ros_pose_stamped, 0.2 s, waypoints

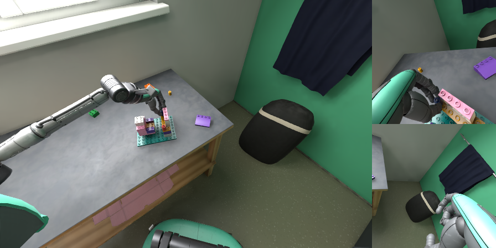R 379 -298 355, 1 0 -100, 100 0 1, 28, tips 16 17 107, 16 76 108, 7 43 74, -10 40 66, -22 40 59. L 550 223 73, -1 -21 -98, -99 10 -1, 7, tips 15 -34 125, 24 -56 126, 6 -55 125, -11 -43 56, -22 -42 51. Base. Head 12 40. Camera 175 18 506, 59 16 -79, 20 -98 -5
right_pose: {position: {x: 0.3795, y: -0.2981, z: 0.3552}, orientation: {x: 0.708, y: 0.706, z: 0.003, w: 0.002}}
right_gripper: {position: 0.0275}
right_thumb: {thumb_x: 0.0160, thumb_y: 0.0172, thumb_z: 0.1067}
right_index: {index_x: 0.0163, index_y: 0.0761, index_z: 0.1077}
right_middle: {middle_x: 0.0066, middle_y: 0.0434, middle_z: 0.0742}
right_ring: {ring_x: -0.0097, ring_y: 0.0401, ring_z: 0.0661}
right_little: {little_x: -0.0217, little_y: 0.0396, little_z: 0.0592}
left_pose: {position: {x: 0.5502, y: 0.2230, z: 0.0734}, orientation: {x: 0.666, y: -0.738, z: 0.077, w: 0.075}}
left_gripper: {position: 0.0067}
left_thumb: {thumb_x: 0.0148, thumb_y: -0.0340, thumb_z: 0.1246}
left_index: {index_x: 0.0244, index_y: -0.0563, index_z: 0.1262}
left_middle: {middle_x: 0.0057, middle_y: -0.0552, middle_z: 0.1253}
left_ring: {ring_x: -0.0105, ring_y: -0.0432, ring_z: 0.0558}
left_little: {little_x: -0.0219, little_y: -0.0416, little_z: 0.0508}
base: {forward: 0.0000, left: 0.0000, turn_left: 0.000}
head: {pan: 0.210, tilt: 0.697}

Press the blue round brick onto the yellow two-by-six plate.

right_pose: {position: {x: 0.3797, y: -0.2980, z: 0.3554}, orientation: {x: 0.708, y: 0.706, z: 0.003, w: 0.002}}
right_gripper: {position: 0.0277}
right_thumb: {thumb_x: 0.0153, thumb_y: 0.0167, thumb_z: 0.1067}
right_index: {index_x: 0.0163, index_y: 0.0757, index_z: 0.1077}
right_middle: {middle_x: 0.0066, middle_y: 0.0431, middle_z: 0.0736}
right_ring: {ring_x: -0.0097, ring_y: 0.0401, ring_z: 0.0659}
right_little: {little_x: -0.0215, little_y: 0.0396, little_z: 0.0592}
left_pose: {position: {x: 0.5502, y: 0.2230, z: 0.0727}, orientation: {x: 0.666, y: -0.738, z: 0.077, w: 0.076}}
left_gripper: {position: 0.0097}
left_thumb: {thumb_x: 0.0147, thumb_y: -0.0319, thumb_z: 0.1248}
left_index: {index_x: 0.0246, index_y: -0.0584, index_z: 0.1264}
left_middle: {middle_x: 0.0057, middle_y: -0.0563, middle_z: 0.1254}
left_ring: {ring_x: -0.0107, ring_y: -0.0436, ring_z: 0.0555}
left_little: {little_x: -0.0212, little_y: -0.0408, little_z: 0.0517}
base: {forward: -0.0001, left: 0.0000, turn_left: 0.000}
